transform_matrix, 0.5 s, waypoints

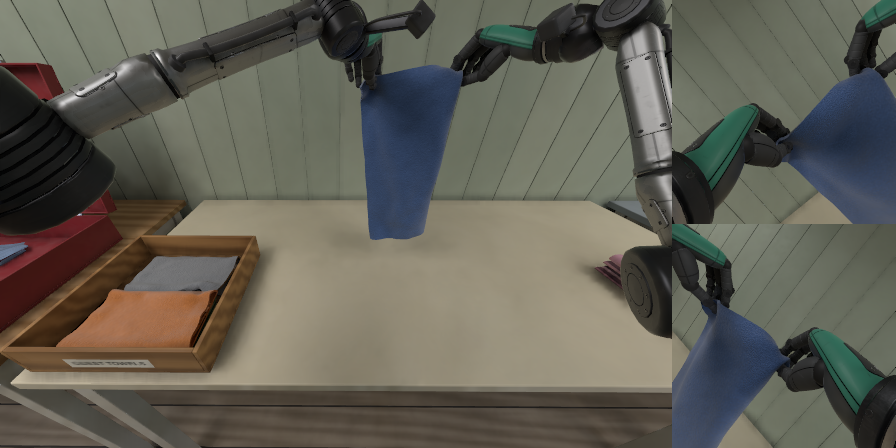R 710 -252 477, 59 32 -74, 65 36 67, 0, tips 18 48 120, 26 59 126, 3 59 125, -13 52 122, -27 55 110. L 711 -73 478, 63 -21 -75, -71 22 -67, 0, tips 17 -45 122, 23 -55 126, 4 -51 124, -13 -48 122, -28 -49 109. Base. Head 0 25. Camera 159 0 493, 83 0 -55, 0 -100 0
right matrix: -0.481 0.649 0.589 0.710 0.877 0.362 0.317 -0.252 -0.008 0.669 -0.743 0.477; gripper: 0.000; thumb: 0.018 0.048 0.120; index: 0.026 0.059 0.126; middle: 0.003 0.059 0.125; ring: -0.013 0.052 0.122; little: -0.027 0.055 0.110
left matrix: -0.306 -0.712 0.632 0.711 -0.952 0.222 -0.212 -0.073 0.011 -0.666 -0.745 0.478; gripper: 0.000; thumb: 0.017 -0.045 0.122; index: 0.023 -0.055 0.126; middle: 0.004 -0.051 0.124; ring: -0.013 -0.048 0.122; little: -0.028 -0.049 0.109
base: 0.000 0.000 0.000
head: 0.002 0.439

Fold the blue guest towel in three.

right matrix: -0.574 0.588 0.569 0.749 0.819 0.418 0.394 -0.208 -0.006 0.692 -0.722 0.452; thumb: 0.020 0.073 0.106; index: 0.020 0.037 0.116; middle: 0.004 0.048 0.120
left matrix: -0.307 -0.687 0.659 0.749 -0.952 0.218 -0.217 -0.024 0.005 -0.693 -0.721 0.454; thumb: 0.020 -0.076 0.104; index: 0.019 -0.032 0.116; middle: 0.005 -0.042 0.119
base: 0.000 0.000 -0.001
